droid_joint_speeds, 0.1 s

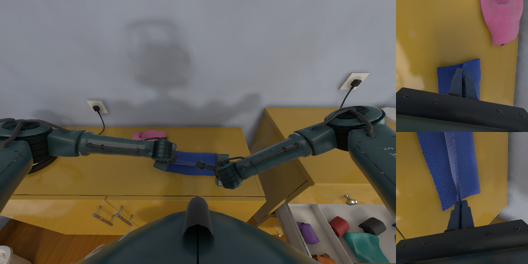R joints 84 26 -124 119 26 -75 26, 435 -91 289, 63 0 -78, 78 -1 63, 3. L joints 79 34 -109 109 41 -75 160, 476 139 287, 47 12 -87, 84 -36 40, 4. Torso joints 427. Base. Head 0 43. Camera 112 0 798, 73 0 -68, 0 -100 0

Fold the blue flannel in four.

[-0.01, -0.01, 0.01, 0.01, 0.00, -0.02, 0.01, 1.00, 0.00, 0.00, -0.01, 0.00, 0.00, 0.00, 0.01, 1.00, -0.002, 0.000, 0.000, 0.00, 0.00, 0.00]
